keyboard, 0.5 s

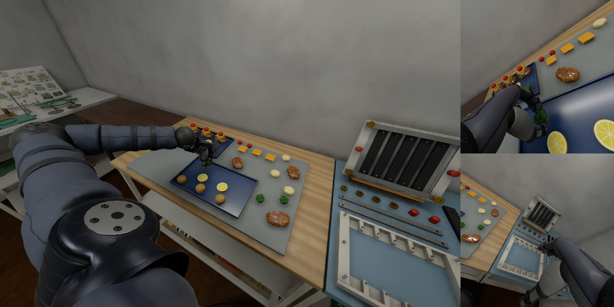R 301 191 30, 0 100 0, 65 0 76, 96, tips 15 -12 123, 21 106 124, 4 106 125, -13 107 122, -28 104 102. L -103 479 524, 0 100 1, -29 1 -96, 30, tips 15 -22 125, 24 -67 125, 6 -67 125, -10 -41 61, -21 -40 55. Base. Camera 560, 0 63 77, 100 0 0

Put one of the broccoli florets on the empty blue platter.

L> a56 f9 s69 q2 x15
